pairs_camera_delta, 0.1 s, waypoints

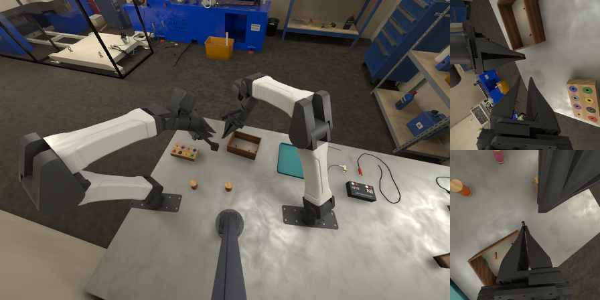R -2 -61 665, -46 67 58, -74 -65 17, 4. L -51 -66 635, 41 -4 91, -66 67 33, 18. Camera 633, 0 -56 -83

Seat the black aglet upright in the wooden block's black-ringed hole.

R: position x=-13 y=-9 z=+5 rotation rx=-13.0 ry=+8.4 rz=+12.0 grip=-4 | L: position x=+0 y=+0 z=+0
